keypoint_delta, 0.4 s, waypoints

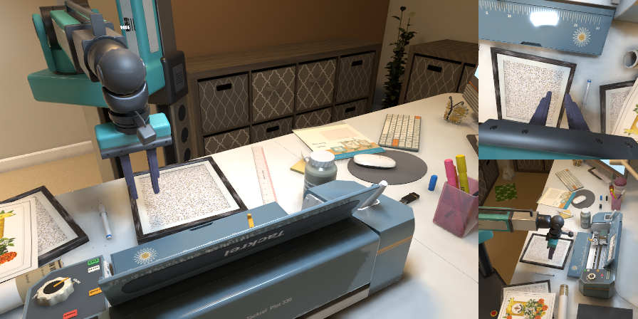R -216 395 594, -8 98 18, -91 1 -41, 34. Camera 473, -2 49 87, 100 3 0

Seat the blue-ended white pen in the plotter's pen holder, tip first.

R418511463491500506494499500
